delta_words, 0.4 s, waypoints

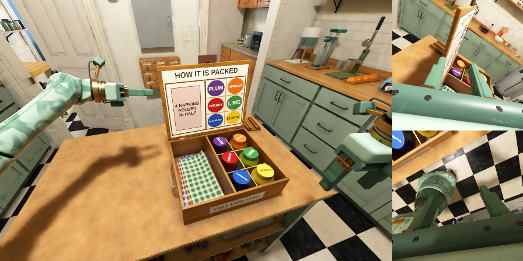R 316 279 177, -1 100 1, 100 1 5, 77. L -164 209 476, 89 21 41, 45 -29 -84, 42. Base. Head 0 38. Camera 550, 0 62 79, 100 0 0

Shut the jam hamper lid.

R right 34 down 1 near 5 cw 2 open 3 L left 1 up 13 away 23 tipaway 10 cw 7 tipright 7 B500500500 E501500
